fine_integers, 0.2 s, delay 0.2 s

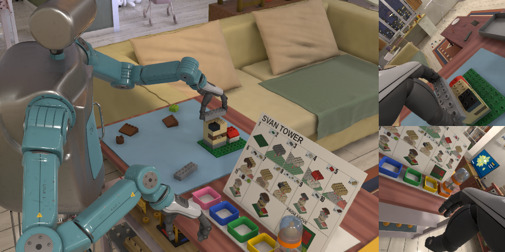R 385 -321 947, 0 0 -100, 100 0 0, 57, tips 15 10 124, 21 83 125, 4 83 125. L 536 340 944, 0 1 -100, -87 -49 0, 90, tips 15 4 125, 21 -101 125, 4 -101 126. Base. Camera 308 -1316 1852, 7 86 -50, 100 -8 1
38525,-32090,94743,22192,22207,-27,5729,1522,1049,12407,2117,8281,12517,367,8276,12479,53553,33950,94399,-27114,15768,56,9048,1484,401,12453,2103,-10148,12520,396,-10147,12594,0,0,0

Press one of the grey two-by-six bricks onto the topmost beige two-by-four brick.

38496,-32099,94739,22193,22209,-24,5738,1538,998,12407,2112,8290,12516,371,8296,12483,53522,33977,94103,-27089,15801,33,7564,1584,-2899,12453,2003,-7548,12820,402,-9173,12661,-7,15,4
